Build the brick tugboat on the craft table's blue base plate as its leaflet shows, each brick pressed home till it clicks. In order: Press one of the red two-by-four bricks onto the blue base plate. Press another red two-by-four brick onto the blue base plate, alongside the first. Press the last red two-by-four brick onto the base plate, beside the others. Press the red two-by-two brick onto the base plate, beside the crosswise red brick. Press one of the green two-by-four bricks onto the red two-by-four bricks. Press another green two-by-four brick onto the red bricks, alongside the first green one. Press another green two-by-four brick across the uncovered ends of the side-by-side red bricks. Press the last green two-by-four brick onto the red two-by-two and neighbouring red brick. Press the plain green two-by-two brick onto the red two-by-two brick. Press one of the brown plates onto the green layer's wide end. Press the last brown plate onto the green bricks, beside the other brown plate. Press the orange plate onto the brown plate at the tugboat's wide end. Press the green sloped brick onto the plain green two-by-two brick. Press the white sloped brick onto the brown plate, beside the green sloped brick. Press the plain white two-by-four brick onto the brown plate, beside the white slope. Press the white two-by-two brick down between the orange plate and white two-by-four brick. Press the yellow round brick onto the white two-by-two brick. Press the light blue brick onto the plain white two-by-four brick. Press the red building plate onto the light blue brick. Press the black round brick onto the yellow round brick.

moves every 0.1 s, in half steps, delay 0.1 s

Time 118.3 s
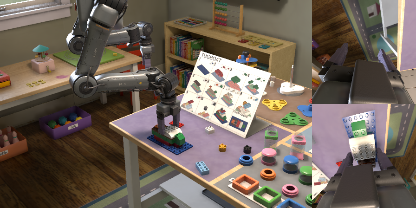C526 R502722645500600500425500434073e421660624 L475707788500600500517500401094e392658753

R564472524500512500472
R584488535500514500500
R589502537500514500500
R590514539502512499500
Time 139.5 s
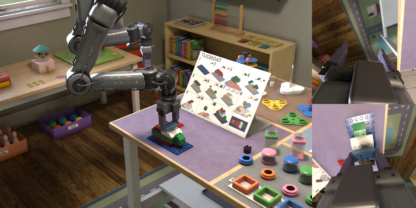C526 R502720644500600500426500433063e414658631 L475707788500600500517500401094e392658753

hold
hold
hold
R500496500
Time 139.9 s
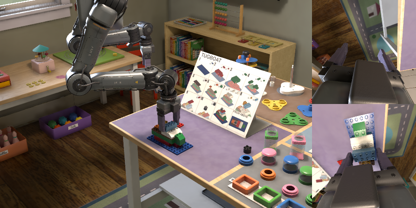C526 R502720644500600500426500433073e414658631 L475707788500600500517500401094e392657753

R501476504
R504458513500498500500
R511460543500494500500
R517472574500492500466
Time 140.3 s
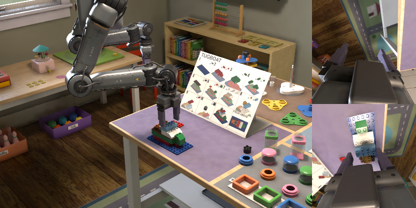C526 R503713648500600500427500432073e418658623 L475707787500600500517500401094e392657753

R522496594500492500500
R525520601500492500500
R523540602500492500500
R521552596502492499500
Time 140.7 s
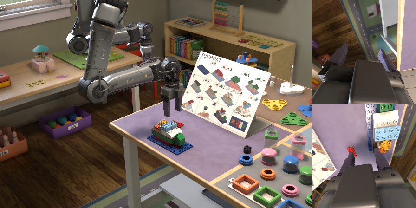C526 R507716669500600499431499427048e433663620 L475707788500600500517500401094e392657753

R518556580502492499500
R515556562502494499500
R509550537
R504540520502498499500
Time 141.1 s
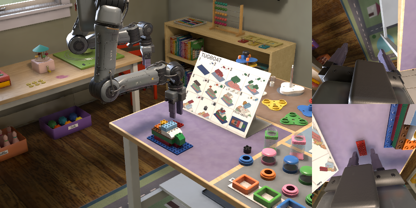C526 R511728683500600500434500425039e439665630 L475707788500600500517500401094e392657753

R500522506
hold
hold
R500516500
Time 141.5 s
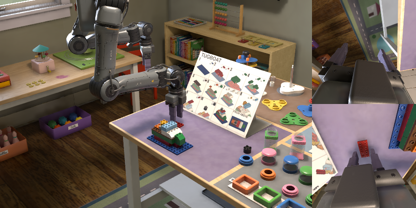C526 R511731684500600500435500424039e439666631 L475707788500600500517500401094e392657753

R499530502
R497530503
R500520500500502500461
R500510500
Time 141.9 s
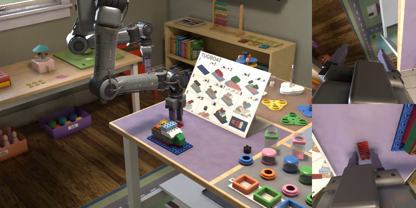C526 R510736684500600500434500424039e438666634 L475707788500600500517500401094e392657753

R500504500500500500500
hold
hold
hold
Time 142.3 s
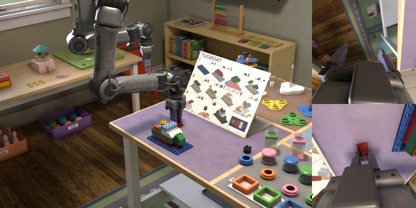C526 R511737684500600500435500424025e438666634 L475707788500600500517500401094e392657753

R500496500
R499482498500504500500
R501466496500510500500
R498452486500524500500
R495444476500538500500
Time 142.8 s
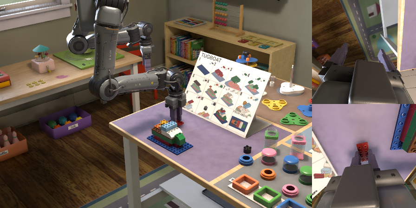C526 R510732683500600500430500428025e438665631 L475707788500600500517500401094e392657753

R493446469500548500500
R493450463501554502500
R490454455501556502500
R489458449498558501500
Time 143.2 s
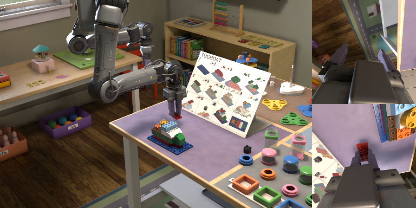C526 R509720676500600501409500459025e438664622 L475707788500600500517500401094e392657753

R487464445498558501500
R487468443500556500500
R487474443500556500500
R487480443498556501500
